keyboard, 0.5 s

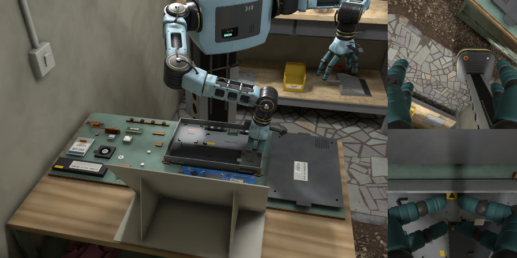R 184 892 1041, -14 99 3, -22 0 -98, 12, tips 19 -14 109, 19 14 109, -19 14 109, -19 -13 109. L 509 706 1264, 0 100 0, -93 0 -36, 112, tips 19 66 131, 19 -66 131, -19 -66 131, -19 66 131. Base. Camera 925, -2 60 80, 100 3 0

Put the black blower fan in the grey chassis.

R> r28
